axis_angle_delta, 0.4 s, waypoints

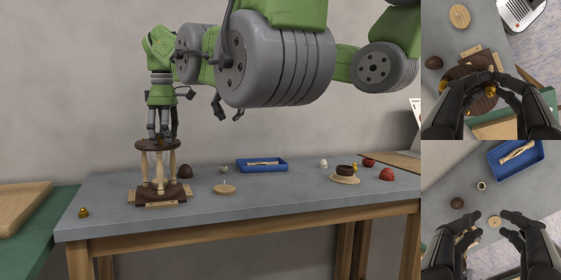R 592 -175 227, 0 1 -100, -82 -58 0, 32, tips 19 -24 146, 18 24 146, -18 24 146, -18 -23 146. L 548 97 187, 0 0 -100, -68 74 0, 0, tips 18 8 143, 18 -5 142, -18 -17 147, -18 17 146. Base. Camera -131 440 334, 79 -58 -20, -60 -80 -1

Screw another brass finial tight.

right position: 0.0 0.0 0.0; gripper: 3.2; thumb: 0.0 -0.1 0.0; index: 0.0 0.0 0.0; middle: 0.0 -0.1 0.0; ring: 0.0 0.0 0.0
left position: -0.2 0.3 0.0; rotation: 0.00 0.01 -1.00 14.1; gripper: 0.9; thumb: 0.0 0.4 0.2; index: 0.0 -0.6 0.3; middle: 0.0 0.6 -0.2; ring: 0.0 -0.6 -0.1
base: 0.0 0.0 0.0
